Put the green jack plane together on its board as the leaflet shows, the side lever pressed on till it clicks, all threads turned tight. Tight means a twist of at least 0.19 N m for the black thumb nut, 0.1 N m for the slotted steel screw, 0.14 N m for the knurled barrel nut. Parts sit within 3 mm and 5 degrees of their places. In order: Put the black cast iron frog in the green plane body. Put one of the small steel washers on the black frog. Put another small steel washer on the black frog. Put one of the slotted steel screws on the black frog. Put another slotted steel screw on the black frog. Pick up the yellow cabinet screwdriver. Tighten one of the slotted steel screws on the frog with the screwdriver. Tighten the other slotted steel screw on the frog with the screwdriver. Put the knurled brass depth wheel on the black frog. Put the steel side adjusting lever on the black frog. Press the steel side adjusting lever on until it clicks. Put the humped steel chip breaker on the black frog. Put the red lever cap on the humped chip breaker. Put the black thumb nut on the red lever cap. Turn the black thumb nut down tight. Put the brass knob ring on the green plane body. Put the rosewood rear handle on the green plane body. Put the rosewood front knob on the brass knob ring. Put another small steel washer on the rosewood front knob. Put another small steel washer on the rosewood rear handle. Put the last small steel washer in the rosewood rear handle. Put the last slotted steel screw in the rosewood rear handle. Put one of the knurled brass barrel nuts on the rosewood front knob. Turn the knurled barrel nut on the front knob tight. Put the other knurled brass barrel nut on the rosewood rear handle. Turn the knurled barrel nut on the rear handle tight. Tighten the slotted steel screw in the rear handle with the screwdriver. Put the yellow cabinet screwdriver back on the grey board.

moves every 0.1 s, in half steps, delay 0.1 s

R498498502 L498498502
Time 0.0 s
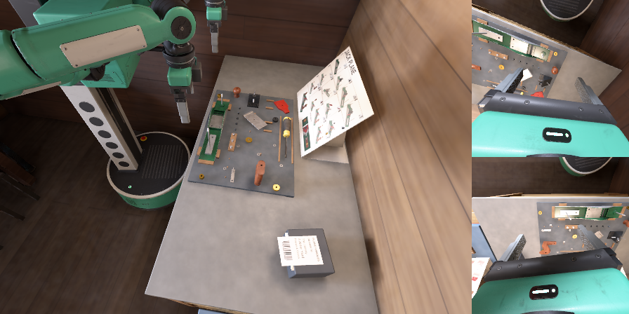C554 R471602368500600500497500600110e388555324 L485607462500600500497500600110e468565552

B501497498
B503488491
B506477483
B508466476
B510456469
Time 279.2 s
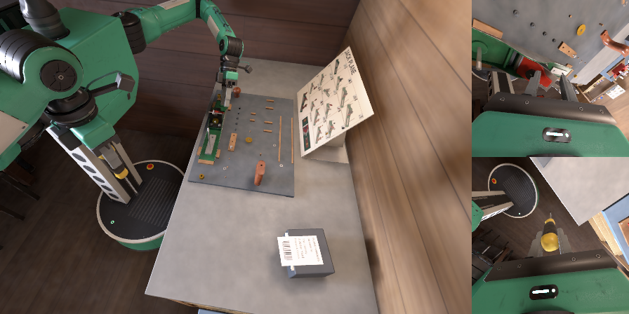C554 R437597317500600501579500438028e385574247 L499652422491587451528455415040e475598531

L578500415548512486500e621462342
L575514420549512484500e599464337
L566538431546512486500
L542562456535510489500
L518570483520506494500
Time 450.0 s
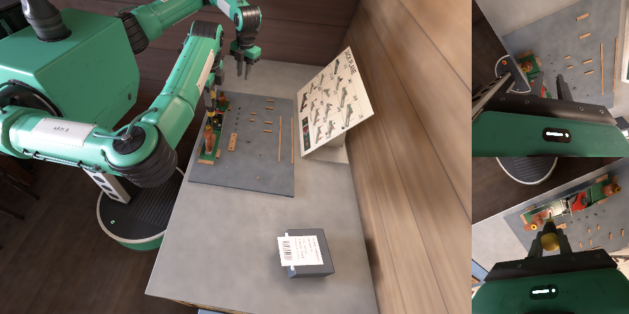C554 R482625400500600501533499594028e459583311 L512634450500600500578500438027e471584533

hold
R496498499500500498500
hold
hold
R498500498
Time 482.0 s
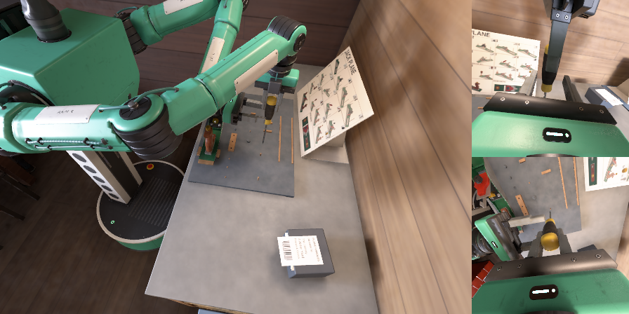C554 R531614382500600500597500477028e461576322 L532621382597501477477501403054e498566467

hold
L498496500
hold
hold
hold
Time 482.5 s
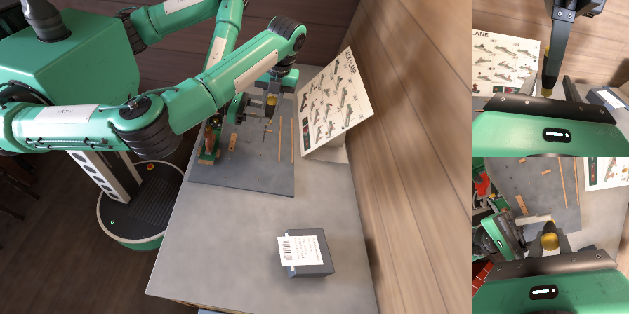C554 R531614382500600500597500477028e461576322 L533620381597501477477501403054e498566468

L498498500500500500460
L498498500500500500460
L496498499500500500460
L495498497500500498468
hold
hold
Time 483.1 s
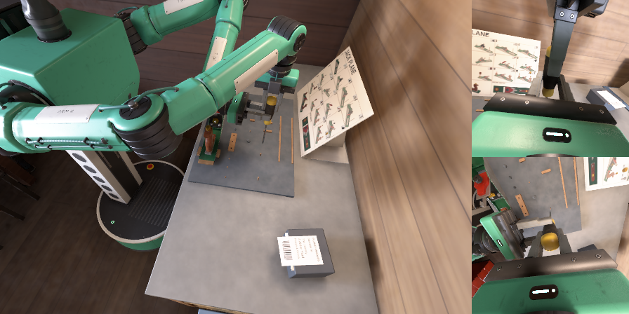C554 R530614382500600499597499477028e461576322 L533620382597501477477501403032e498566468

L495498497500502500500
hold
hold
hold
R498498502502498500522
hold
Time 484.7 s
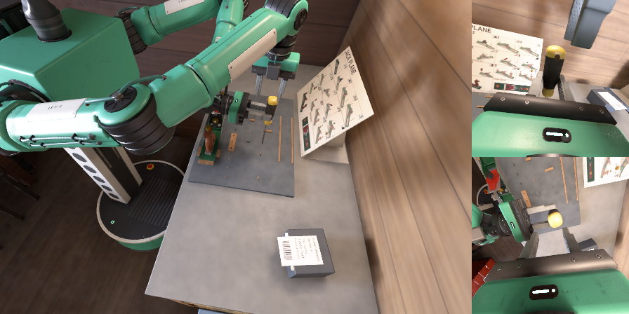C554 R523600376500600500597500477050e456567315 L535622384598507482482494402032e498568469

R414486426e455486396 L536534543472466543500
R414490426e448484401 L543542555466458554500
R422490434e443474416 L546548559463454557500
R434490447e451484434 L546548559460452559500
R451494461e467498454 L543548557460452559500
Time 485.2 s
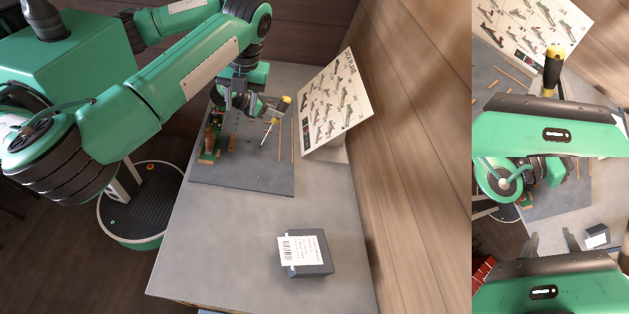C554 R504597359501600500597499477050e444562293 L546633396588547508525468409032e500576478

R469496473 L543548557458452560500
R482498488 L540546552460454559500
L538544551460454559500e499536524
R496498499 L537552547462450561500
L532564540464448560500
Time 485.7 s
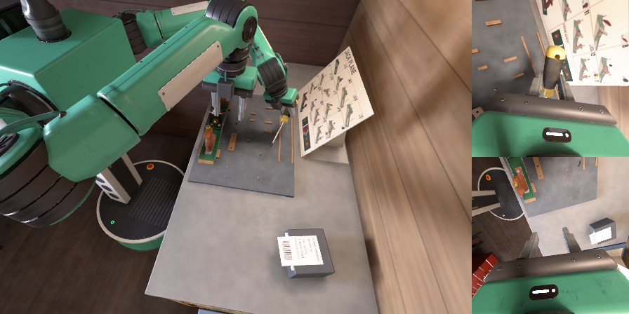C554 R499597354500600500597500477050e439561285 L558647411542590512579471447032e499587489

L522578529475452550500
L511582515488464536500
L501570504497476524500
L496546499501484513500e506520473
L496522499501492504500e504506482
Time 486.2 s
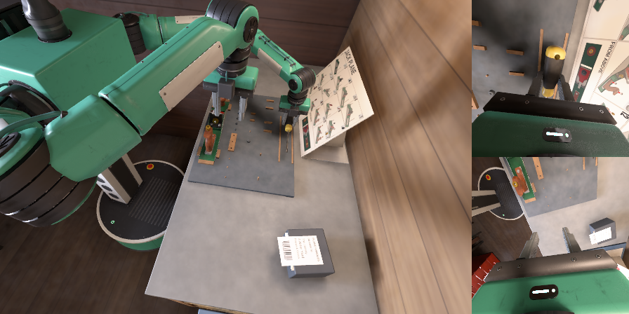C554 R499597354500600500597500477050e439561285 L562668417501600505599499484032e501601484

Re504506501 L498504500e503506488
L498498500500500500500
hold
hold
hold
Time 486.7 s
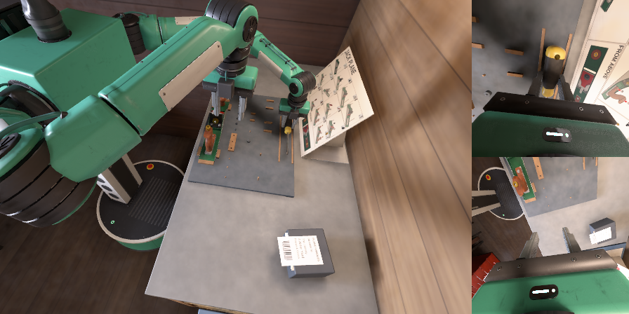C554 R499597354500600500597500477050e439561285 L562669417501600505599500485032e501602484

hold
hold
hold
L498496502
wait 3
L496500499
L496504499
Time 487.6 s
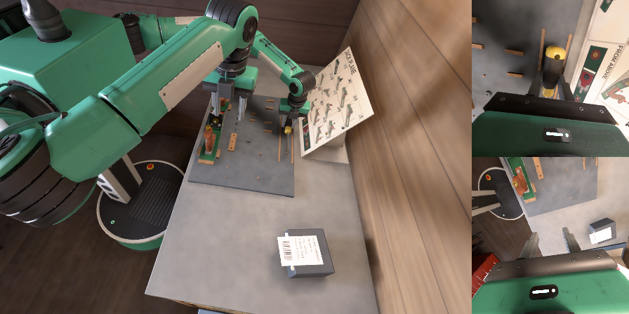C554 R499597354500600500597500477050e439561285 L562669417501600505599500485032e501602484

L498506500
L498508500502500500500
L498510500
L496510499
L496508501
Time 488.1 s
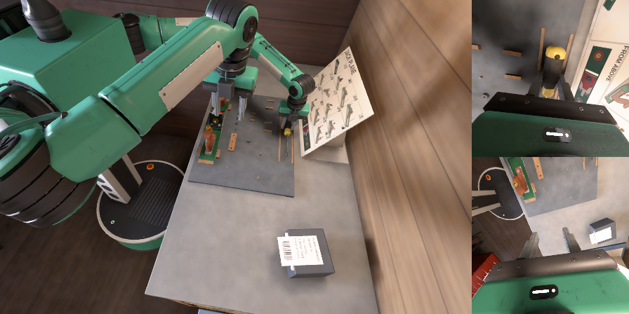C554 R499597354500600500597500477050e439561285 L562672417501600506599500485032e501603483

L496508501
L498508500
L498508500
L498506500
hold
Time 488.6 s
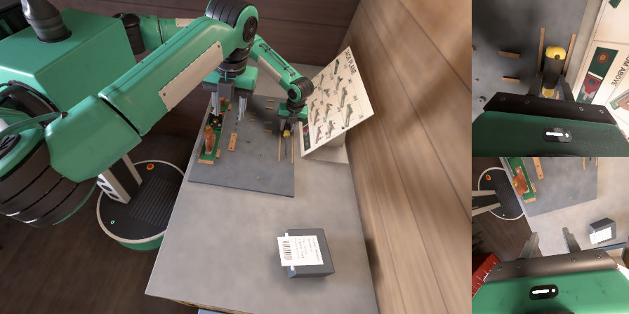C554 R499597354500600500597500477050e439561285 L562675417501600506599500485032e501604483

L496498499
hold
hold
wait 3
L498498500500500500512
hold
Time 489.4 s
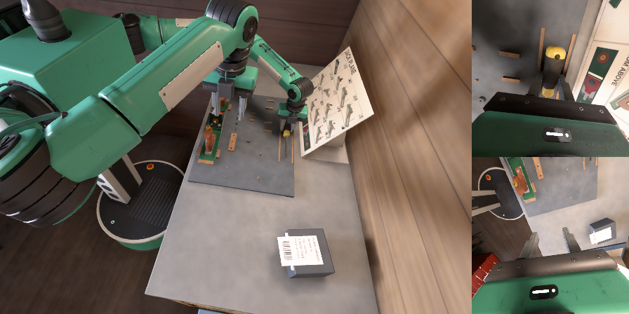C554 R499597354500600500597500477050e439561285 L562675417501600506599500485039e501605483

hold
hold
L496492499
L496484499
L496466501
L491448504500498500500
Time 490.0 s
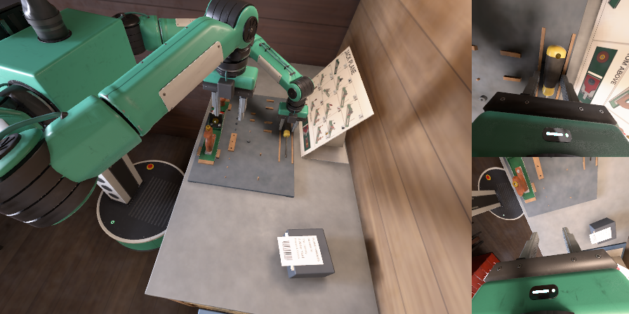C554 R499597354500600500597500477050e439561285 L562674417501600506599500485044e501604483

L479438510500496500500
L463434520498494500500
L448428530498490500500e482468555
L437422535498488502500e479462557
L431418536496488501500
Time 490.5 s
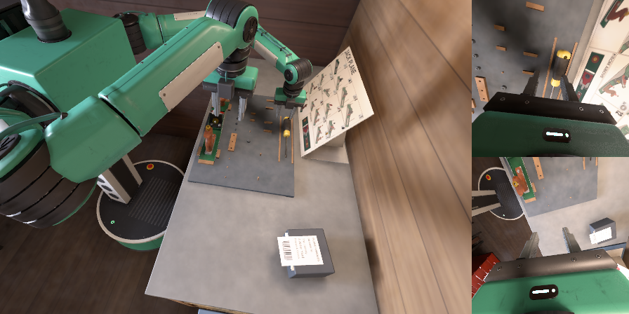C554 R499597354500600500597500477050e439561285 L553655422501600505600500491044e497594497

L431420536496486501500
L437426533498488502500
L449442526498492502500
L463458519498494502500
L475470511500494502500
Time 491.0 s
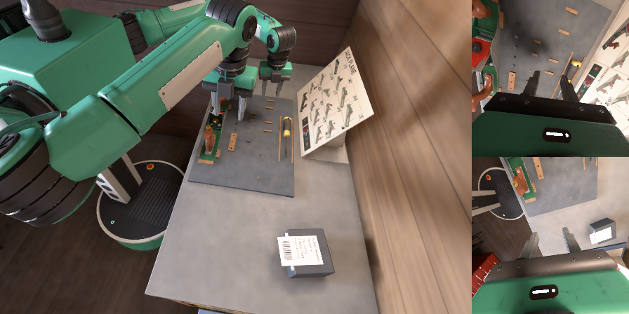C554 R499597354500600500597500477050e439562285 L538638430501600502600499500044e491590509

L485484505
hold
L496496499
hold
hold
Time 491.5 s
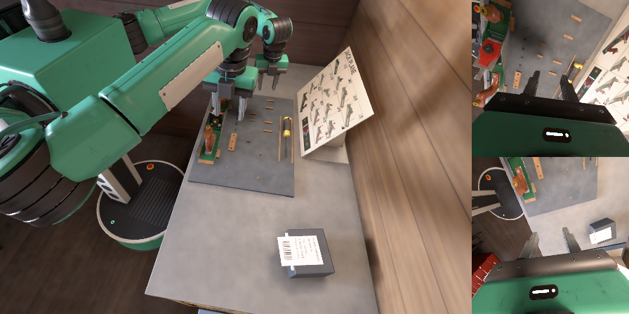C554 R499597354500600500597500477050e439562286 L535634432500600501600500503044e489588511

hold
hold
hold
hold
hold
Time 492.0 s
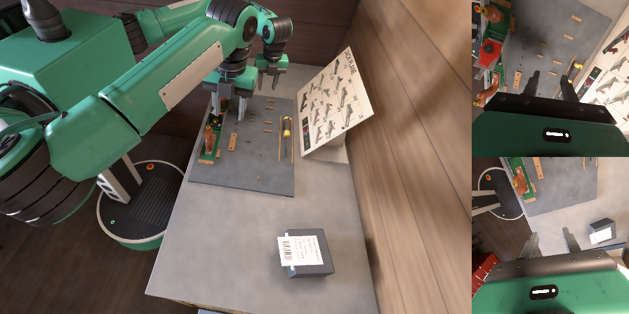C554 R499597354500600500597500477050e439562286 L535634432500600502600500503044e489588511

done
